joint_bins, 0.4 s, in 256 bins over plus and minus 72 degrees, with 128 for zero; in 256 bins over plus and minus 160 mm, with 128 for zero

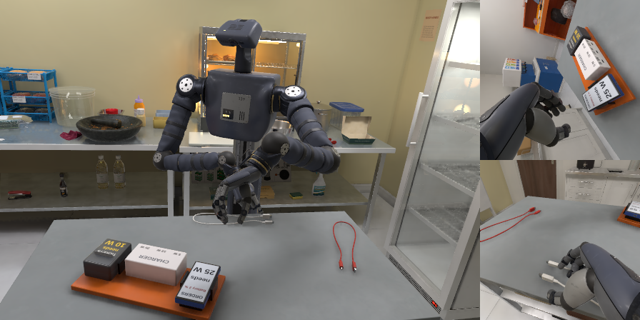R joints 26 13 -77 114 11 -60 72, 296 180 46, -25 51 -82, 90 44 0, 27, tips 15 18 124, 15 76 125, 6 43 74, -10 40 66, -21 39 60. L joints 58 34 -40 81 59 -64 -52, 709 207 227, 54 20 -82, -35 94 0, 23, tips 15 -28 124, 21 -66 125, 4 -66 125, -12 -66 122, -28 -68 109. Torso joints 772. Base. Camera 1413 431 666, -89 -27 -35, -31 95 6

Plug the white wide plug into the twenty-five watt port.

124 123 128 121 121 130 131 51 128 132 128 128 124 128 128 128 128 128 128 128 128 128 128 128 128 128 128 128 128 128 61 128 128 128 128 128 128 128 128 128 128 128 128 128 128 128 128 128 128 128
